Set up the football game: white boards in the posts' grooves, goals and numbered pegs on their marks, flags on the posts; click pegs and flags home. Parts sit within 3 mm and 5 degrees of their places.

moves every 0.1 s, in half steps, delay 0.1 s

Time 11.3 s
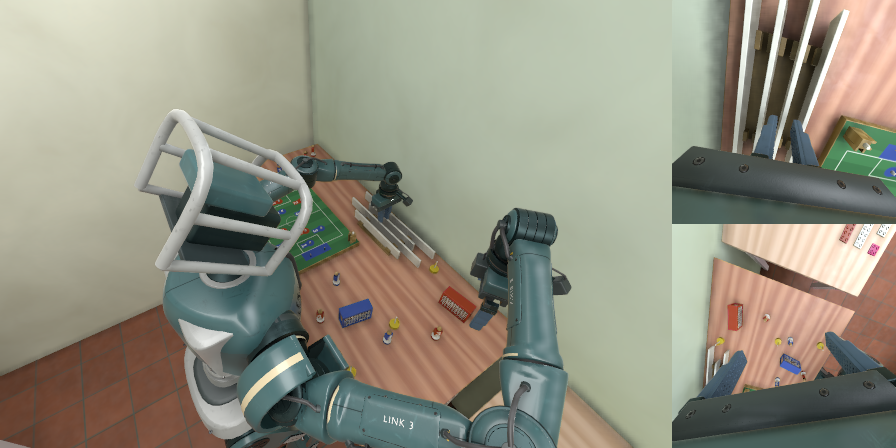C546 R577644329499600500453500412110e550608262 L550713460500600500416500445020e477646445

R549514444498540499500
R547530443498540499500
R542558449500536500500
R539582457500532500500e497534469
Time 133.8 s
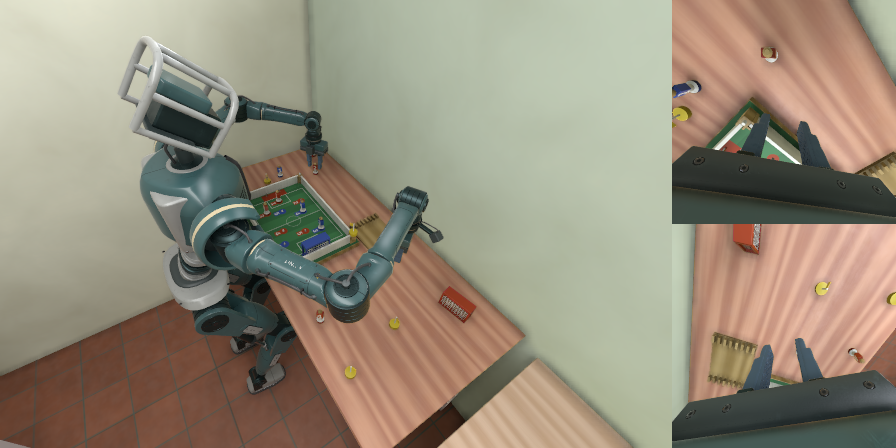C546 R549684392500600500457500410032e507637330 L481706539500600499591500458039e406641541

L489526595501480498500
L493532562501488498500
L497532529503494500500
L502522507
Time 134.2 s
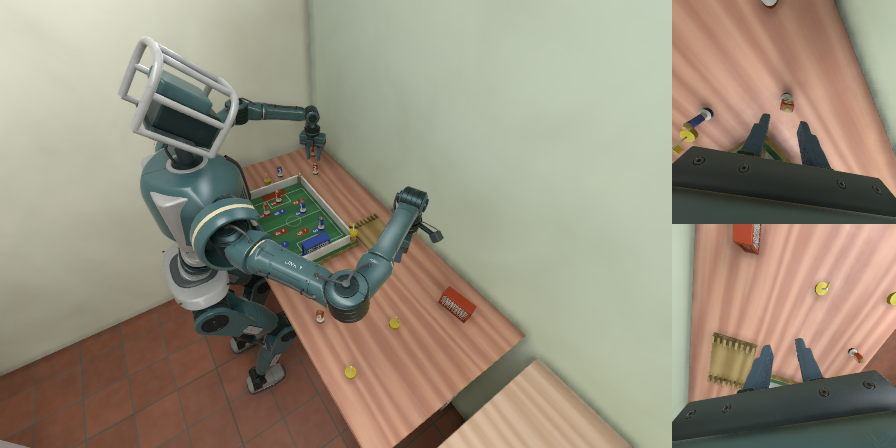C546 R549684392500600500457500409032e507637330 L479711558500600499596500471039e406644541

hold
L501500498500500500500
hold
hold
L500500500
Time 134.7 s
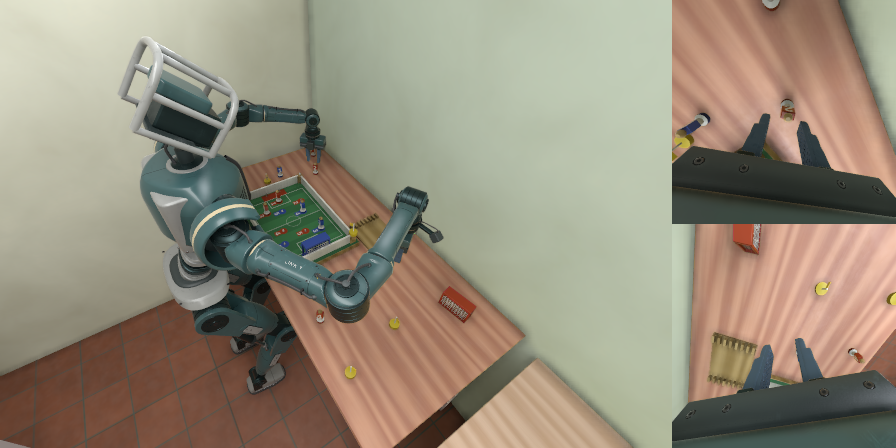C546 R549684392500600500457500410032e507637330 L479713559500600500596500472039e406646541

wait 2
L506512502500498500500
L510526503500496500500
L510542501
L504548501500498500500
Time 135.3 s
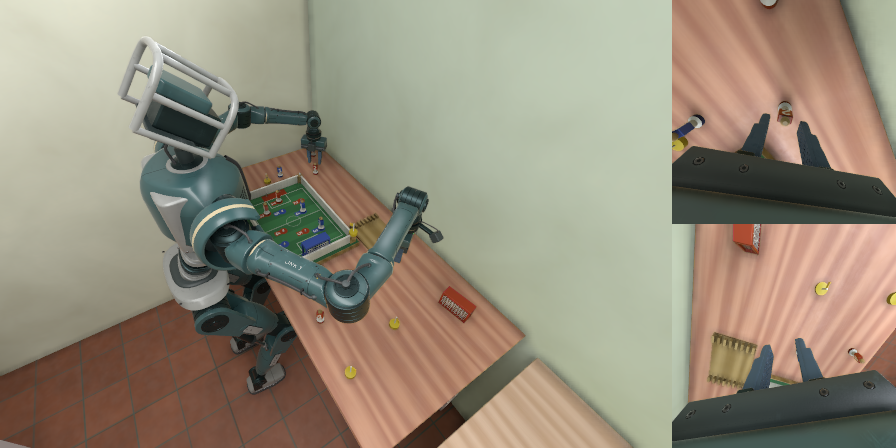C546 R549684392500600500457500410032e507637330 L480717559500600500597500474039e408647540

L500546500
L499534502e508510496
L500520500
hold
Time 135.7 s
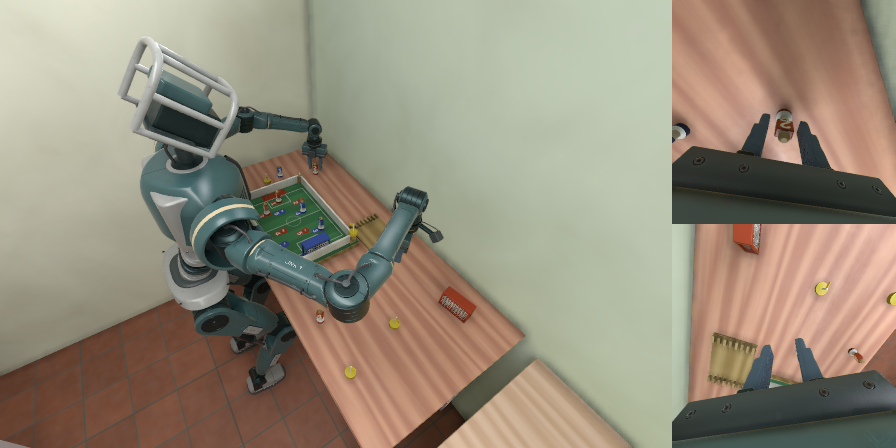C546 R549684392500600500457500409032e507637330 L480726559499600500597500474039e410651539

hold
L500500500500500500461
hold
hold
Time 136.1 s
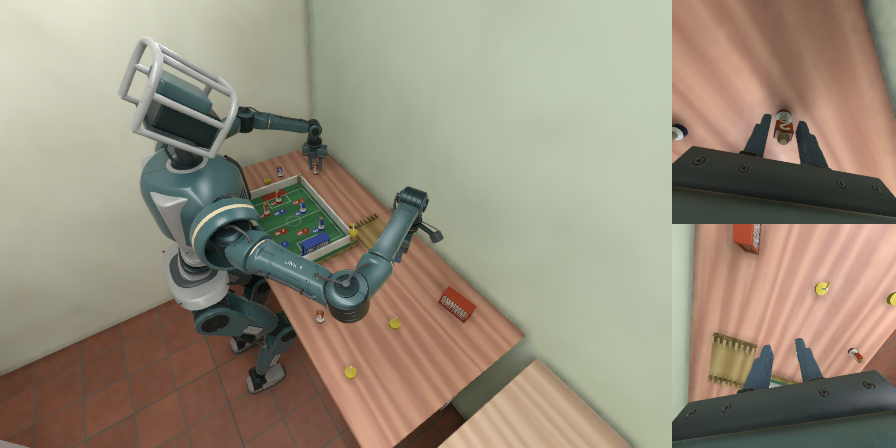C546 R549684392500600500457500409032e507637330 L481726559500600500597500474031e410651539

hold
hold
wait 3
L500484500
L499464494500502500500
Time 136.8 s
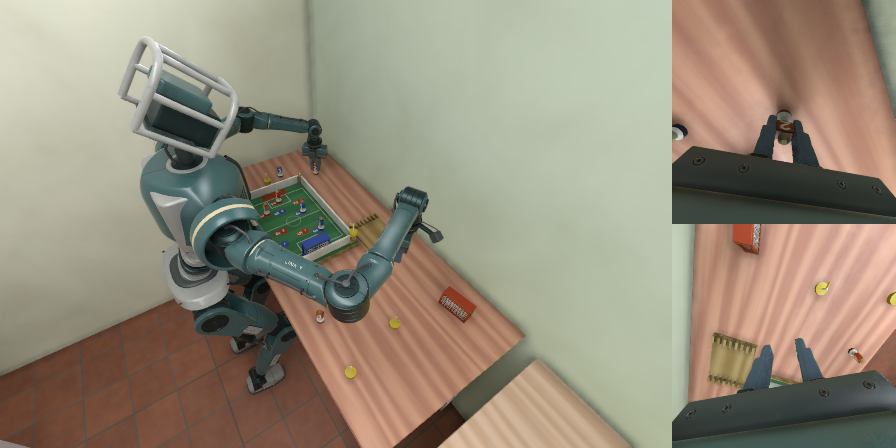C546 R549684392500600500457500410032e507637330 L481725559499600500597500474021e410651539

L497436479500508500500
L492422460500516500500
L484428432500524500500
L479444410500534500500
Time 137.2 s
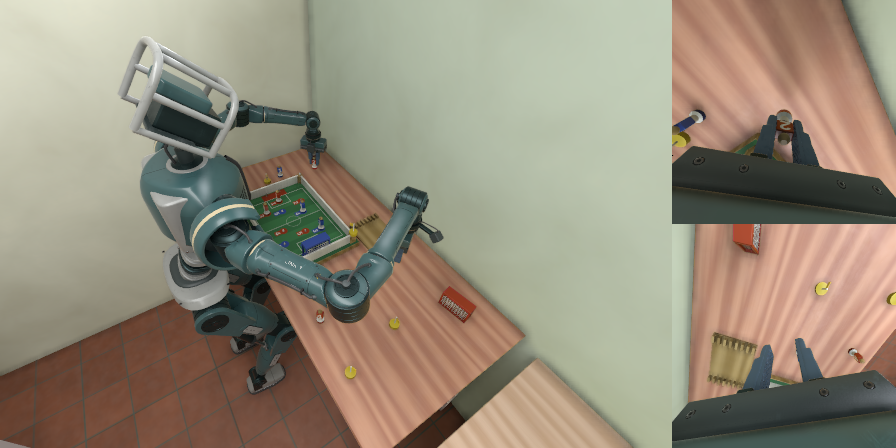C546 R549684392500600500457500410032e507637330 L479712553500600500594500467021e406646541

L477468400499538502500e471476510
L476484397499540502500
L475496396499540502500
L475502396499540502500
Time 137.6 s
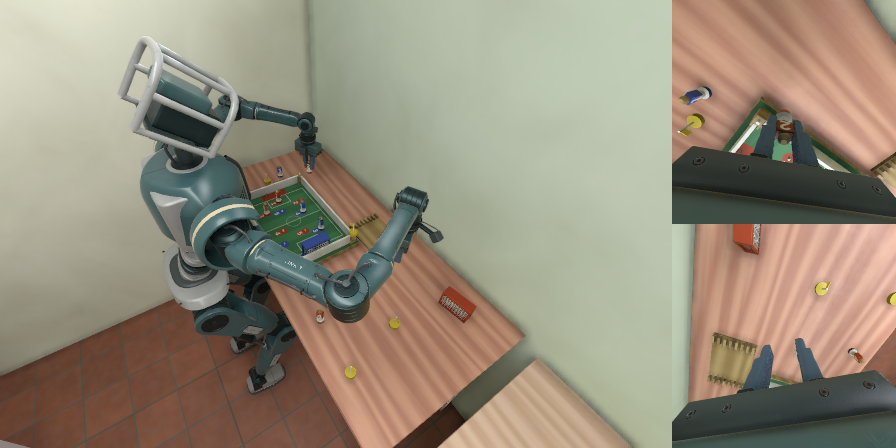C546 R550684392500600500457500410032e507637330 L474706533500600501582501442021e400641543

L476506397499540502500
L476512397500538500500
L477524406500536500500e517506496
L479538415500532500500e525510492
